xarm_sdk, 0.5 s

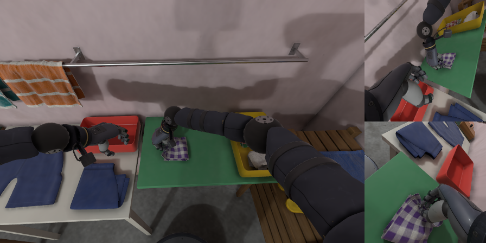R 533 73 852, 7 -29 -95, -3 96 -29, 9, tips 15 35 124, 21 59 125, 4 60 125, -12 59 121, -28 61 109. L 438 228 1013, 7 -5 -100, -80 60 -9, 43, tips 15 -18 124, 21 -76 125, 4 -76 125, -13 -76 122, -28 -79 109. Base. Head 0 50. Camera 127 0 1527, 64 0 -77, 0 -100 0
right.set_servo_cartesian([532.5, 73.4, 852.2, -163.0, 3.1, -177.4])
right.set_gripper_position(83)
right.move_thumb(14.7, 35.3, 124.0)
right.move_index(20.7, 59.5, 125.2)
right.move_middle(3.7, 59.9, 124.9)
right.move_ring(-12.2, 59.1, 121.4)
right.move_little(-27.8, 60.6, 109.0)
left.set_servo_cartesian([438.5, 228.4, 1012.9, -175.1, 0.1, -126.9])
left.set_gripper_position(385)
left.move_thumb(14.6, -17.6, 124.2)
left.move_index(21.1, -75.8, 125.3)
left.move_middle(3.9, -76.3, 125.2)
left.move_ring(-12.8, -76.1, 122.0)
left.move_little(-27.6, -78.7, 109.5)
base.move(0.0, 0.0, 0.0)
head.move(0.0, 50.1)

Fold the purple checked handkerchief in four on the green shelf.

right.set_servo_cartesian([532.0, 85.0, 856.5, -168.8, 2.9, -177.2])
right.set_gripper_position(257)
right.move_thumb(14.9, 23.6, 124.1)
right.move_index(20.7, 70.0, 125.1)
right.move_middle(3.7, 69.8, 124.9)
right.move_ring(-12.2, 70.6, 121.4)
right.move_little(-27.7, 72.3, 109.0)
left.set_servo_cartesian([438.4, 228.5, 1013.1, -175.1, 0.1, -126.9])
left.move_thumb(14.7, -18.1, 124.2)
left.move_index(21.1, -75.7, 125.2)
left.move_middle(4.0, -75.9, 125.1)
left.move_ring(-12.8, -76.0, 122.0)
left.move_little(-27.6, -78.6, 109.5)
head.move(0.1, 50.1)
